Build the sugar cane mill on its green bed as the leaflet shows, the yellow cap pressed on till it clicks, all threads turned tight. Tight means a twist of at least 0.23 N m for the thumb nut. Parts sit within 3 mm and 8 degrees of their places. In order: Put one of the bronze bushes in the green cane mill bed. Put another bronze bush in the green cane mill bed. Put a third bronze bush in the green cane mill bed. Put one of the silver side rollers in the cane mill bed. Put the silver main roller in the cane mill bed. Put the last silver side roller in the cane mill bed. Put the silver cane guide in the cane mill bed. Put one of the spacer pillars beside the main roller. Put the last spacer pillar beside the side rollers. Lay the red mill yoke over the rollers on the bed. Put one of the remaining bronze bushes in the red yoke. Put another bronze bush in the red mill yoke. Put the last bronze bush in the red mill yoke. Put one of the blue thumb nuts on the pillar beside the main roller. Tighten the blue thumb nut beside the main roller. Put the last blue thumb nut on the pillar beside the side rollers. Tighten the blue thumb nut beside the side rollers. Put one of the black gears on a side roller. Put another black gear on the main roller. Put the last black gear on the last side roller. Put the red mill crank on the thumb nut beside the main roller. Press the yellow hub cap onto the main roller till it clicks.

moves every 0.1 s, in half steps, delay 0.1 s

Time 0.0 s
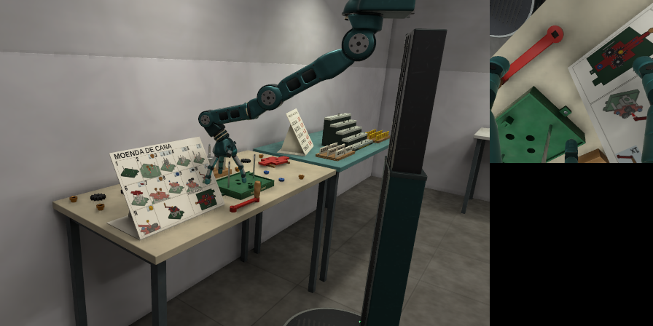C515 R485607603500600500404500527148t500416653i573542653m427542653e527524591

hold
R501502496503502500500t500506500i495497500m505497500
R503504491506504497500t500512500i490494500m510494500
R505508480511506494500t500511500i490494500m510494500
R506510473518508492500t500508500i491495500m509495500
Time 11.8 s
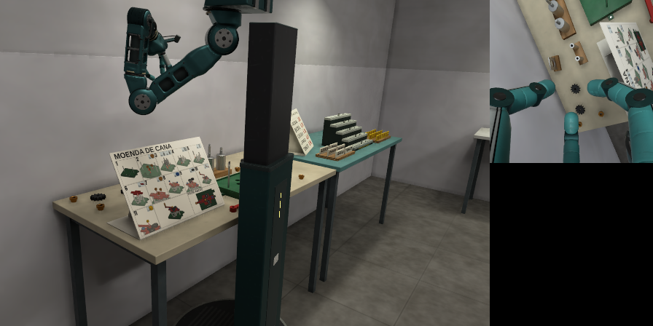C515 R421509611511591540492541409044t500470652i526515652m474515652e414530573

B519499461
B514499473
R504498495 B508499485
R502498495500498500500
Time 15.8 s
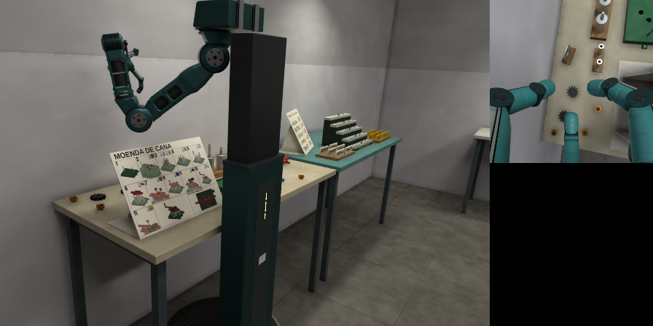C515 R389527618515584552554537424044t500470652i526515652m474515652e409547579

R454510484498466484500
R457512483499466482500
R457514483497466483500
R459516484497466483500
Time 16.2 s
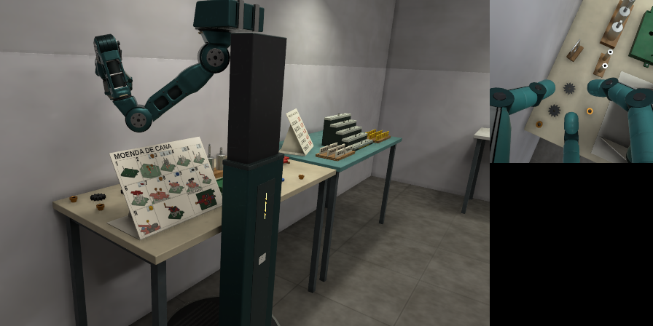C515 R379529614513583555576527441044t500470652i526515652m474515652e409547578

R461516485497466483500
R463516486497466481500
R464518486497466481500
R466520487497464483500
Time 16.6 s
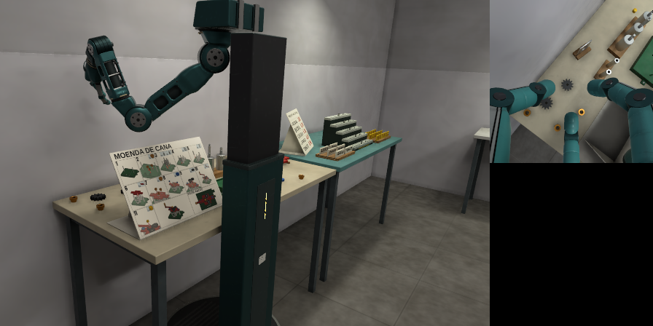C515 R370532611511582556591514461044t500470652i526515652m474515652e409546578

R468522488497464483500
R470524489498466484500
R473526488498466484500
R474526489497466483500
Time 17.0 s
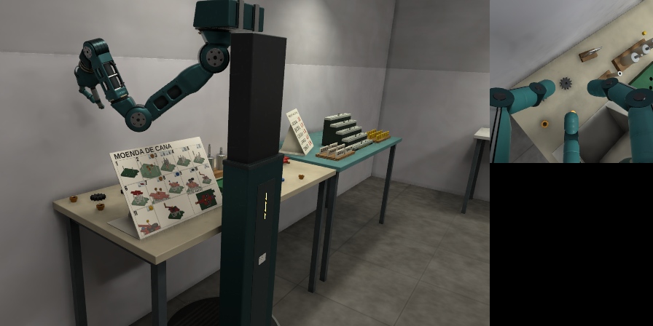C515 R363537608507581558599501486044t500470652i526515652m474515652e409547579

R474526489497464483500
R474528490497464483500
R475530491499466482500
R477530492499466482500
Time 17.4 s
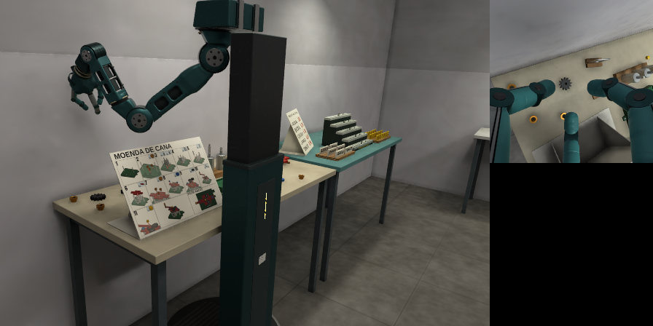C515 R357543606503582558599488512044t500470652i526515652m474515652e409548581

R478532490498464484500
R478532490497464483500
R482530492498468484500
R488518497500480491500
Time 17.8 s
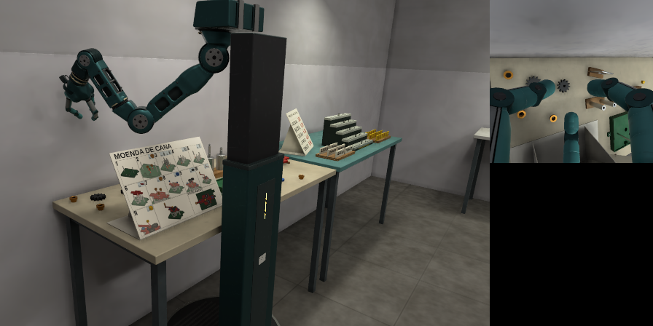C515 R352549604499582557590475536044t500470652i526515652m474515652e410549583

hold
hold
hold
R493514497499486493500
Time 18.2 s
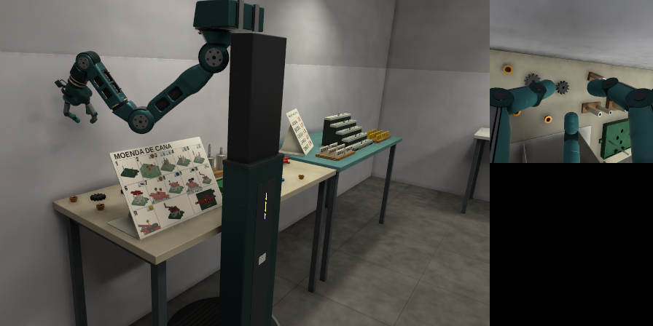C515 R350552603497582557585472544044t500470652i526515652m474515652e410549584

R484528493499472487500
R482536492499466482500
R482536492499464482500
R484536493501464483500
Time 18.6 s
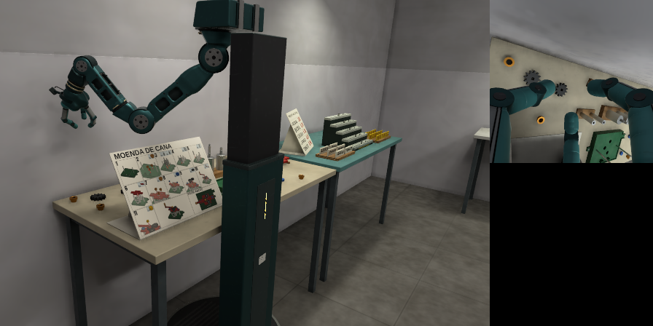C515 R348557602495582556574465557044t500470652i526515652m474515652e410549585

R486538492500464485500
R486538492500464485500
R486538492501464483500
R485536494503466484500
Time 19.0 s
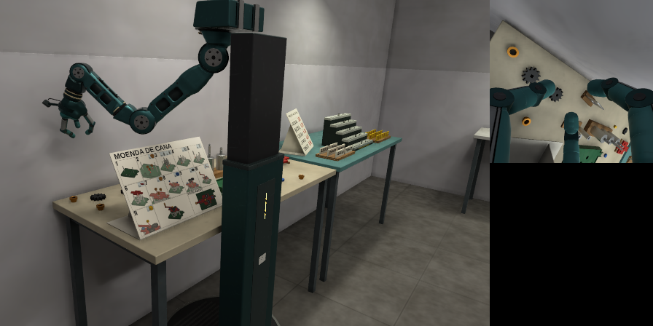C515 R344566600490583555549456576044t500470652i526515652m474515652e411550586

R487538494502466486500
R487538494502464486500
R489538495502464486500
R492538494502464486500
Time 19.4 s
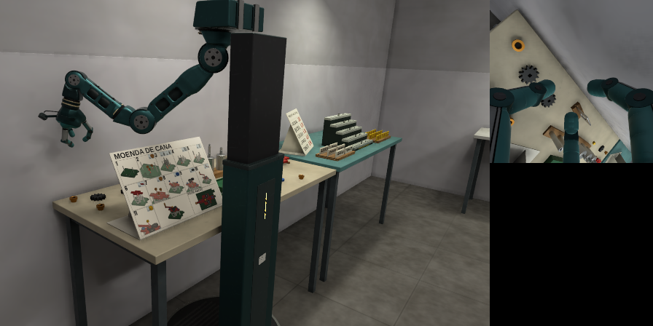C515 R341574598485583554522450584044t500470652i526515652m474515652e410550587

R493540495502464486500
R493540497504464486500
R493538497504464486500
R493538497504464486500
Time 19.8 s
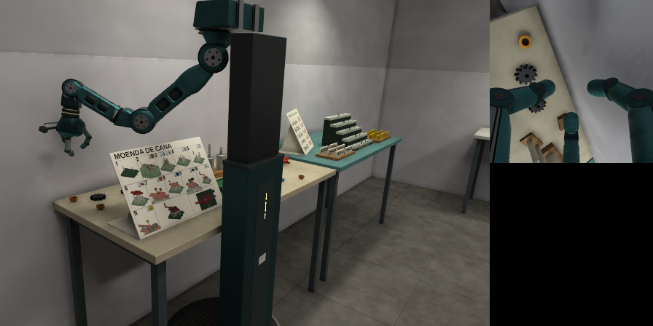C515 R339582597480584551494447584044t500470652i526515652m474515652e410550587

R495536498505464489500
R495536496505462489500
R498536495505462489500
R497534497505464489500
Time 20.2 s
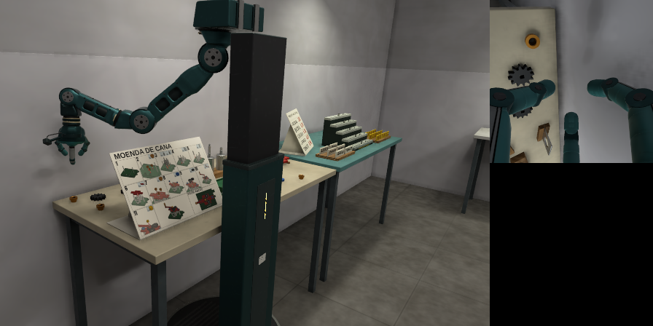C515 R338590597474584548467446577044t500470652i526515652m474515652e410550587

R497534497505464489500
R496532494504462491500
R498532495506462492500
R499530497506462492500
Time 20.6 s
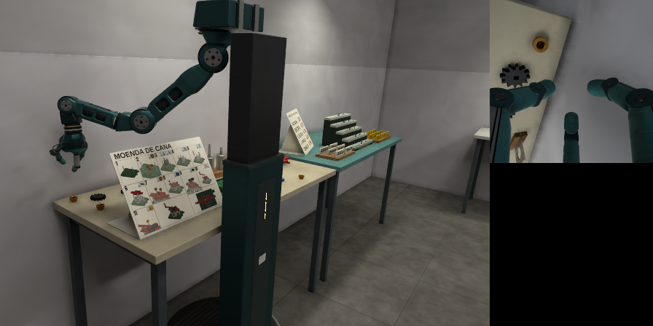C515 R337597595467584543443446563044t500470652i526515652m474515652e410550587

R501528498504462491500
R501526498505464489500
R500524500507464490500
R500520500506462492500
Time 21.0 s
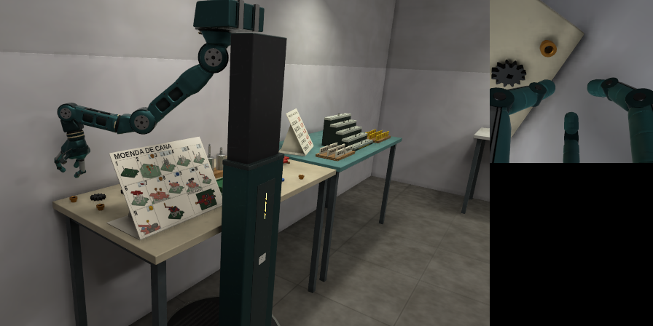C515 R337604595462585536425449542044t500470652i526515652m474515652e411550587

R502520501504462491500
R502518501504464491500
R502514501504464491500
R504512502505462489500
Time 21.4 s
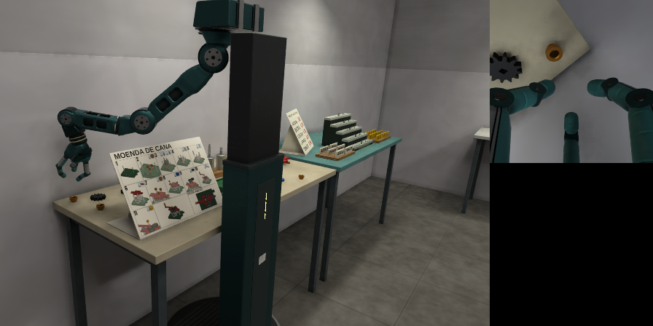C515 R337607595459587529414453521044t500470652i526515652m474515652e411550587

R504512502504466491500
R502506501504478495500
R500502500
hold
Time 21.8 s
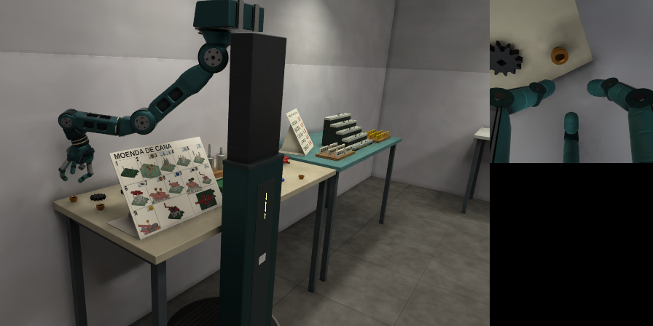C515 R337610595458588522409458498044t500470652i526515652m474515652e411550587

hold
R502502501502486496500
R503504503504470491500
R505504504503464488500
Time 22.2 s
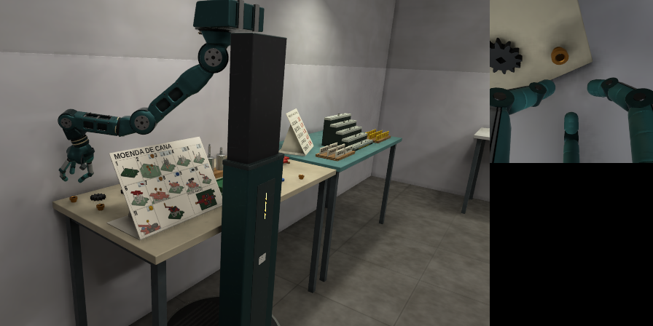C515 R337610595458588521409459494044t500470652i526515652m474515652e411550587

R505502502505462489500
R505500502505462489500
R504498500505462489500
R504496502505464489500
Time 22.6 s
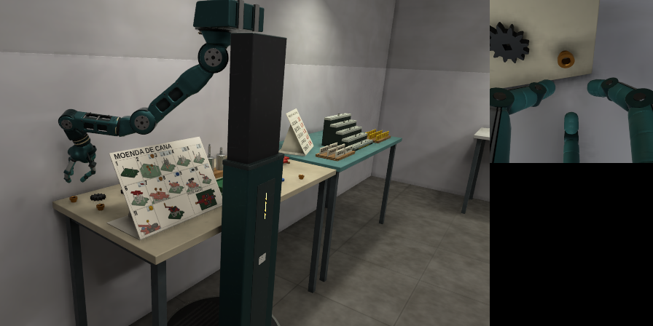C515 R338610595462592512412468465044t500470652i526515652m474515652e411550587

R504498502505464489500
R504498502505464489500
R504498502507464490500
R503498499507462490500
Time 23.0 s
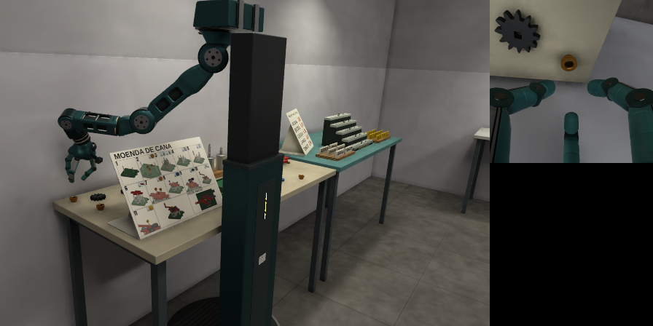C515 R339610595467594505423476441044t500470652i526515652m474515652e411550587

R503500499505462489500
R500502500504464491500
R500502500506464492500
R500504500506462492500
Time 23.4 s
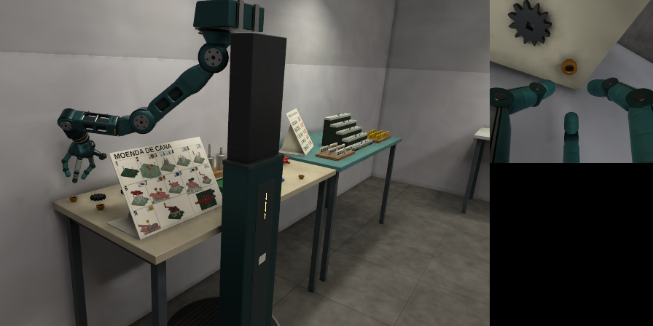C515 R340610595473596500440484421044t500470652i526515652m474515652e410550587

R498504499506462492500
R496506500506462492500
R494506499505462493500
R494506499505464493500
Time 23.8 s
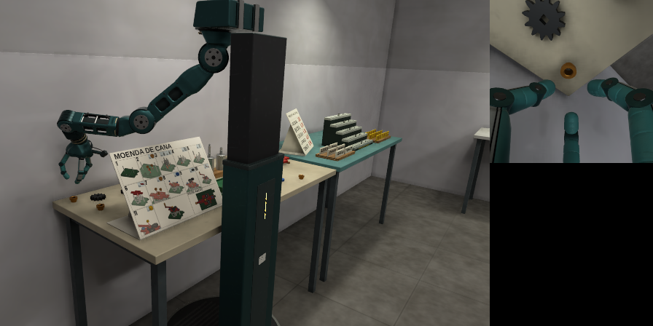C515 R339611595480598498464490407044t500470652i526515652m474515652e410550586

R496508498506464492500
R494506499506462492500
R494506499505462493500
R492506499505462493500
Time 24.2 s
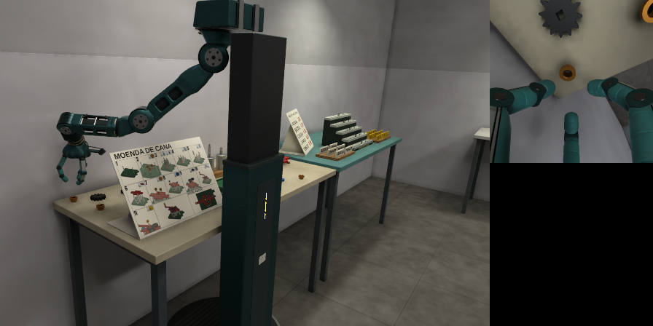C515 R338613595487599497491496401044t500470652i526515652m474515652e410549586

R494508499505462493500
R493506501504462495500
R495508502504462495500
R495508502505462493500
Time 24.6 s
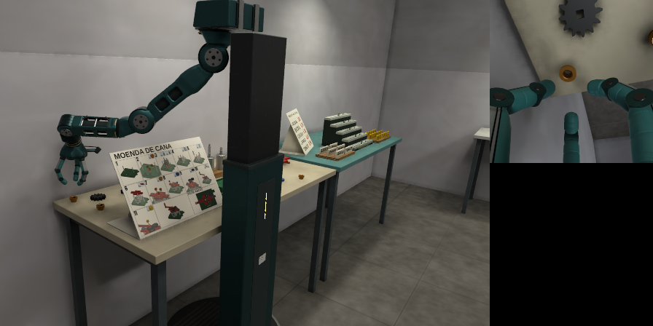C515 R337614595492600497519499402044t500470652i526515652m474515652e410549586

R497510501503464493500
R497510501502462495500
R498514504502462495500
R498512504502466496500
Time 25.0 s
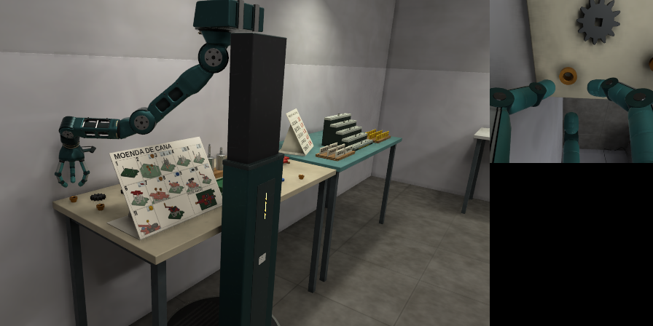C515 R336616595498600499546500411044t500470652i526515652m474515652e411550586

R500512504503472497500
R501516503503482499500
R501520498500492500500
R501514498
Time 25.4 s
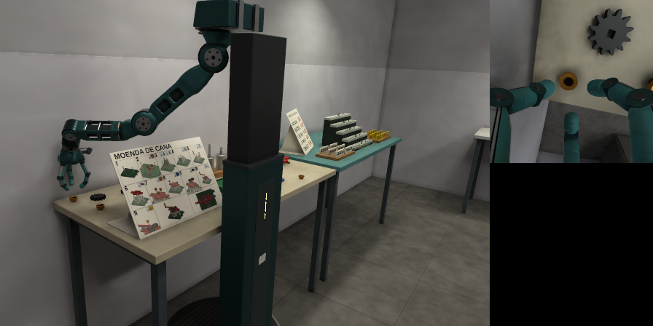C515 R337620596500600500561500420044t500470652i526515652m474515652e412552587

hold
R502500501500500500500
R502500501
R500498500
R500486500
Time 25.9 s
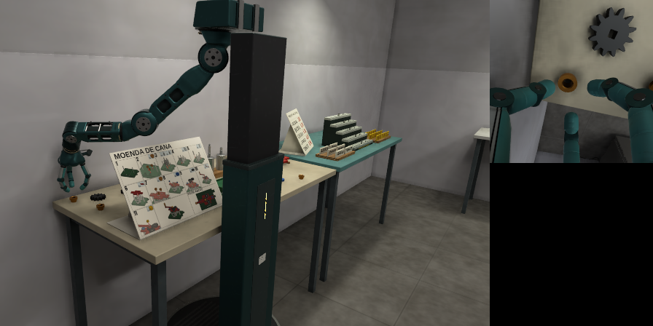C515 R337621595500600500561500421044t500470652i526515652m474515652e412552587

R501470498500502500500
R503448497500504500500
R506430496500506500500
R509418495500508500500
